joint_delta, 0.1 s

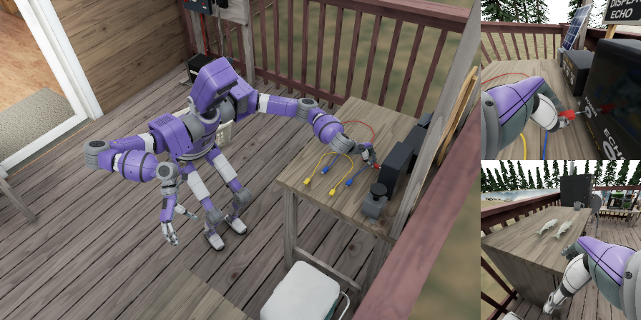R joints 50 111 -5 134 -117 72 -48, 481 -381 155, 54 20 -82, 34 -94 0, 96, tips 15 -12 123, 21 106 124, 4 106 125, -13 107 122. L joints 111 45 -68 72 28 -98 135, 685 441 52, 55 16 -82, 28 -96 1, 5, tips 16 -31 124, 16 -57 125, 6 -45 62, -10 -43 55. Torso joints 296. Base. Camera 1241 -599 1256, -58 38 -72, 62 78 -10

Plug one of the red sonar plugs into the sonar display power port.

Rt500500500i500500500r500500500 L502492500486498506496495t505465484i507533482m500500500r500500500
